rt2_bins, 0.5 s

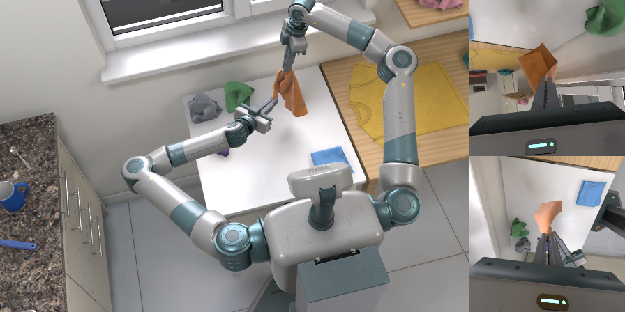R 688 -84 1131, -1 19 -98, -100 2 1, 5. L 652 -23 1001, 64 -68 -35, 73 68 1, 3. Base. Camera -485 254 2536, 52 -5 -85, -22 -97 -8

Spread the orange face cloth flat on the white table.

0 113 105 123 147 127 128 245 121 120 144 173 151 98 248 128 128 128
